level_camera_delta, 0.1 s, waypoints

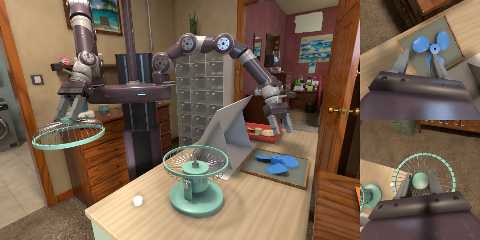R -375 128 577, -14 77 -63, -98 0 21, 42. L 432 273 750, 13 87 -48, -97 1 -25, 56. Base. Camera 407, -1 26 96, 100 5 0

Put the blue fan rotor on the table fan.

R500499501500500500490 L467515449498521500500 B500500499
